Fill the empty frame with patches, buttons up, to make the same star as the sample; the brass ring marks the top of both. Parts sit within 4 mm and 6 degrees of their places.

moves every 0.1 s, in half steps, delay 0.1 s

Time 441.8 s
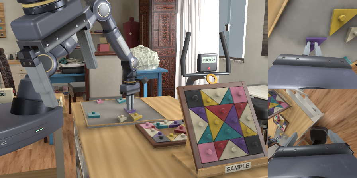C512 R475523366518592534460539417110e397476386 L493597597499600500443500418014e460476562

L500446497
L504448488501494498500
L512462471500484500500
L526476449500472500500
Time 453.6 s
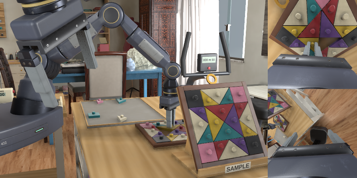C512 R475524365518592534460539417110e397476386 L536596527500600500444500417014e478485525

hold
L498494499
L498470499
L498446503
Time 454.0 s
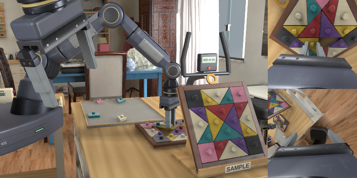C512 R475524365518592534460539417110e397476386 L536594526500600500444500417028e477483525

L491448516
L484462531
L474478555
L462488577
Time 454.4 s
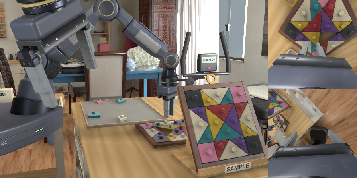C512 R475524365518592534460539417110e397476386 L534586531500600500444500417028e473478527

L456494589
L452496597
L454498595
L453500600
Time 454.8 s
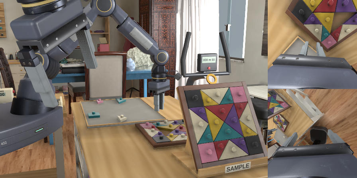C512 R475523366518592534460539417110e397476386 L525585551500600500444500417028e468474537

L454500598
L450498600
L452498597
L453498600
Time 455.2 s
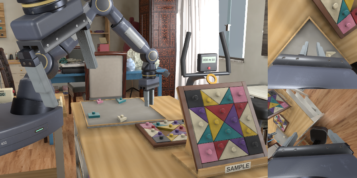C512 R475523366518592534460539417110e397476386 L515585573500600500444500417028e463472548

L454498598
L452498597
L451498598
L452498597
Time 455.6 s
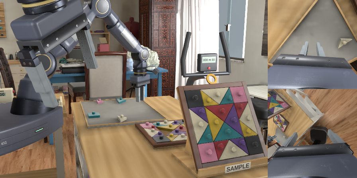C512 R475523366518592534460539417110e397476386 L504585595500600500444500417028e460473557

L454498598
L451498598500498500500
L452498597e497526538
L451498598
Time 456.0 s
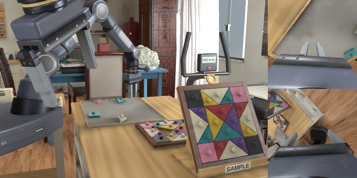C512 R475523366518592534460539417110e397476386 L494585616500600500444500417028e457477567

L454500595
L452500597
L456502592
L457508588
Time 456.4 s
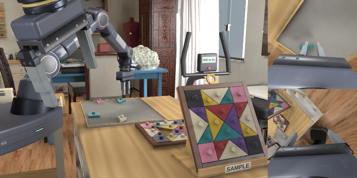C512 R475523366518592534460539417110e397476386 L485585638500600500444500417028e455484577

L464518571
L474524548
L486516525
L495504506
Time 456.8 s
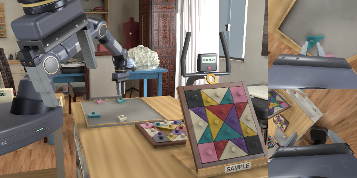C512 R475523366518592534460539417110e397476386 L478590652500600499444500417028e453494586

hold
hold
L498516499
L498532499
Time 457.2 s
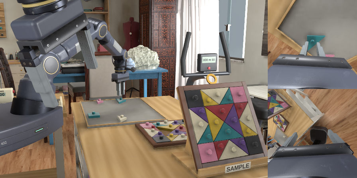C512 R475524366518592534460539417110e397476386 L478590652500600500444500417028e453495587

L497532500
L497520500500500500484
L497508498
hold
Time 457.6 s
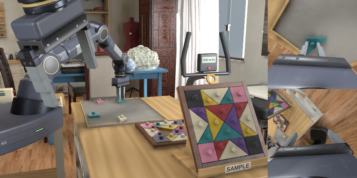C512 R475523366518592534460539417110e397476386 L478596652500600500444500417028e453499588

L498498499
hold
hold
L497494500
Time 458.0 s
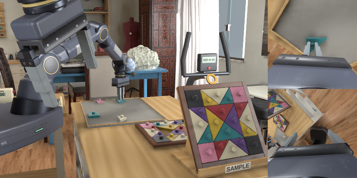C512 R475523366518592534460539417110e397476386 L478597652500600500444500417014e453499588

L497470500
L498446499
L503446482
L511462466
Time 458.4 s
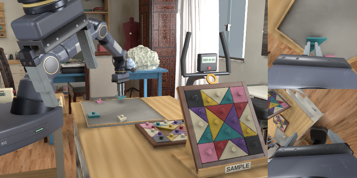C512 R475523366518592534460539417110e397476386 L478589651500600500444500417014e453496587

L522476441
L528486419
L536492402
L538496396
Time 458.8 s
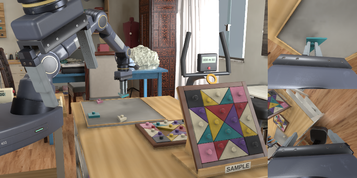C512 R475524366518592534460539417110e397476386 L484585637500600500444500417014e454486579

L539498392
L536498395
L539498392500500500500
L539498394
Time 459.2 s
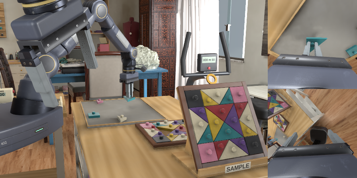C512 R475523366518592534460539417110e397476386 L493585613500600500444500417014e455476568

L540498393
L538498396
L539498394
L540498393e517490450
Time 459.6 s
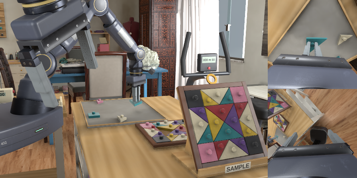C512 R475524366518592534460539417110e397476386 L502585590500600500445500417014e457471558

L539498394
L538498393
L538498396
L540498393
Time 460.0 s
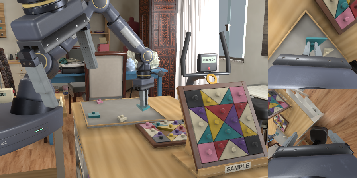C512 R475524366518592534460539417110e397476386 L511585567500600500444500417014e460469547

L540498393
L539498394
L539498394
L538500396
